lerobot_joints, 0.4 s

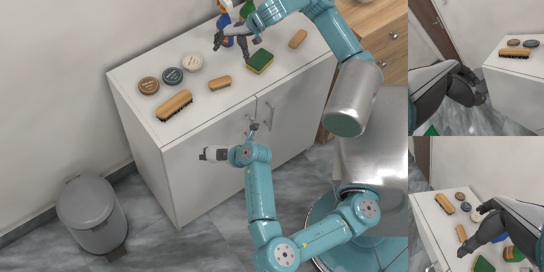R joints 147 45 -81 100 -95 98 -104, 603 -212 1020, 6 18 -98, 94 -33 0, 96, tips 15 -12 123, 21 106 124, 4 106 125. L joints 137 47 -89 121 75 -73 98, 588 104 906, 7 -41 -91, -99 -17 0, 31, tips 16 -26 124, 21 -70 125, 4 -73 125. Torso joints 53. Camera 427 844 2255, 14 -50 -85, -98 -20 -4
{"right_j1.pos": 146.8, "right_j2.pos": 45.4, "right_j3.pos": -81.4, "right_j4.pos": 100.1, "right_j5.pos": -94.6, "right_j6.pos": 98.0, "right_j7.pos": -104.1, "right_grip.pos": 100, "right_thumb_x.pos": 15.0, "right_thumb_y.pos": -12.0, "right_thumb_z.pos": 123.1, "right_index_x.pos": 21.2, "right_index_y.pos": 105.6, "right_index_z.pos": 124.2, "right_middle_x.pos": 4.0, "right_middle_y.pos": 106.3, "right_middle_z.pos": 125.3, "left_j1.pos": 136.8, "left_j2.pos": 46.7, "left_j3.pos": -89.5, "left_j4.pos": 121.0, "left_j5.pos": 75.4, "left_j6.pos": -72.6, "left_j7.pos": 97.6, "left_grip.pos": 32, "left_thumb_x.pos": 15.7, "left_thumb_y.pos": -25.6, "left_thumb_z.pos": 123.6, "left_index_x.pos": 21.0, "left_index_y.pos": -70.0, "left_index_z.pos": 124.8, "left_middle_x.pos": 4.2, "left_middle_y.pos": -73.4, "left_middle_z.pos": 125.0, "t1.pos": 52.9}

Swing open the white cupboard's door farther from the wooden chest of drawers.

{"right_j1.pos": 139.8, "right_j2.pos": 39.6, "right_j3.pos": -83.6, "right_j4.pos": 92.4, "right_j5.pos": -104.2, "right_j6.pos": 92.0, "right_j7.pos": -94.7, "right_grip.pos": 100, "right_thumb_x.pos": 15.0, "right_thumb_y.pos": -12.0, "right_thumb_z.pos": 123.1, "right_index_x.pos": 21.2, "right_index_y.pos": 105.6, "right_index_z.pos": 124.3, "right_middle_x.pos": 4.0, "right_middle_y.pos": 106.3, "right_middle_z.pos": 125.3, "left_j1.pos": 121.5, "left_j2.pos": 42.2, "left_j3.pos": -93.4, "left_j4.pos": 126.8, "left_j5.pos": 48.0, "left_j6.pos": -65.8, "left_j7.pos": 123.9, "left_grip.pos": 37, "left_thumb_x.pos": 14.8, "left_thumb_y.pos": -22.1, "left_thumb_z.pos": 124.4, "left_index_x.pos": 21.0, "left_index_y.pos": -71.9, "left_index_z.pos": 125.7, "left_middle_x.pos": 4.3, "left_middle_y.pos": -72.4, "left_middle_z.pos": 125.9, "t1.pos": 53.8}
